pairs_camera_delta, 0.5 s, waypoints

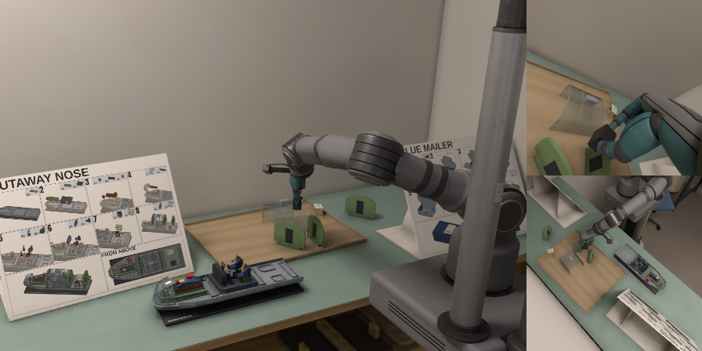R 91 57 1524, -1 89 46, 20 -45 87, 11, tips 13 22 104, 13 54 105, 6 37 53. Base. Camera 710, 2 -94 -34

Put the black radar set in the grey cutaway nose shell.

position x=-38 y=+69 z=-153 rotation rx=-0.7 ry=+33.4 rz=+11.4 grip=-11 thumb thumb_x=+1 thumb_y=+10 thumb_z=-3 index index_x=+2 index_y=-10 index_z=-3 middle middle_x=+0 middle_y=+0 middle_z=+1 | base forward=+0 left=+0 turn_left=+0.0
